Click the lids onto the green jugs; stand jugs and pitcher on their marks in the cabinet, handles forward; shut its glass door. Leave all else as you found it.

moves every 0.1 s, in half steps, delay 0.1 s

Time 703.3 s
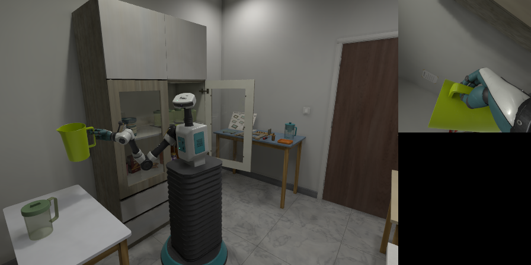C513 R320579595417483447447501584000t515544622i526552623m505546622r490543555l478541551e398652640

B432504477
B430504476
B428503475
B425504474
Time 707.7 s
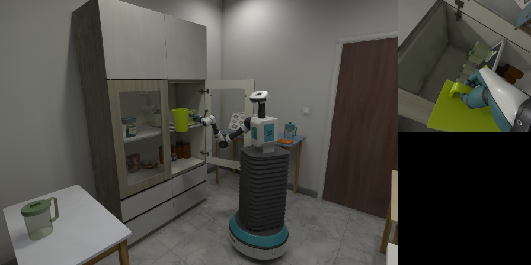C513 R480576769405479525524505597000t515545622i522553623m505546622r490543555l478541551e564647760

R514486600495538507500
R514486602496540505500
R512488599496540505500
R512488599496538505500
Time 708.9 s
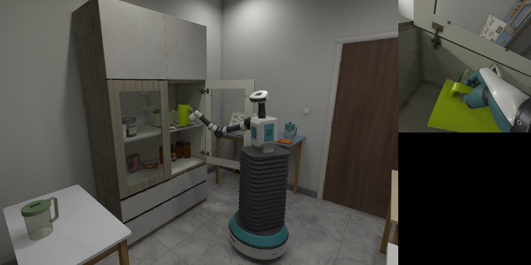C513 R474574833437476574574513566000t515544622i522553623m505546622r490543555l478541551e556623775

R449500553
R461506538
R473512524
R486520509
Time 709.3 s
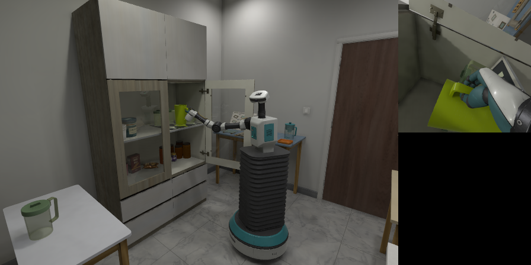C513 R464576845437476574573513567000t515544622i522553623m505546622r490543555l478541551e550609771

R496520499
R504514495
R508504497
hold
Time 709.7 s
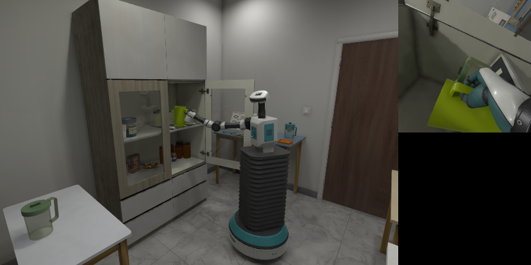C513 R463580845437476574573513567000t515544622i522553623m505546622r490543555l478541551e549606770

hold
Rt498520491i497484493m500491495
Rt499509496i499493497m500496497
Rt500499500i500501500m500501500
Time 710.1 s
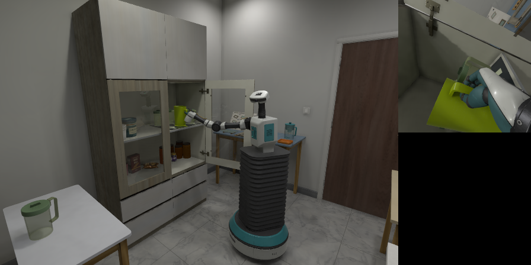C513 R463580845437476574573513567000t515544622i522553623m505546622r490543555l478541551e549607770

Rt500497500i500502500m500503500
Rt499496500i500504500m500504500
Rt499485501i501514501m500519502r500499502l500499502
Rt499479501i501520501m500523502r500498507l501498505
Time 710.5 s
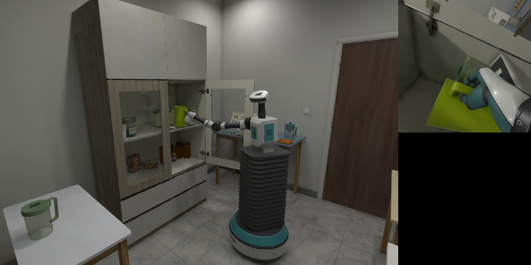C513 R463580845437476574573513567000t516540622i523558624m505550622r490543556l478541551e549607770

Rt500484501i500513501m501518502r500499504
Rt500492501i500504501r500499507
Rm501503501l500500502
Rt500498501i501500500m501502501r500499503
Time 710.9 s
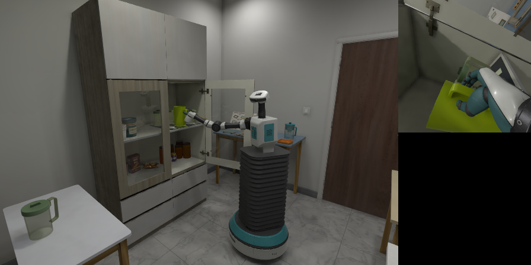C513 R463580845437476574573513567036t515522624i523573625m506571624r490541563l479539556e549607770

R516494487t500498500i500501500m500503501r500500502l500500502
R531494471t500498500
R543494457m500501500l500500502
R548492448500500500500
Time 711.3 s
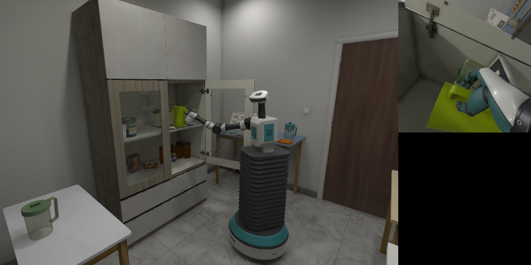C513 R466580842437476574573513567039t515520624i524574626m506574626r490540566l478539558e551613772

R553492441l501500501
R554494433l501500501
R552504422501496498500
R549520414501490498500
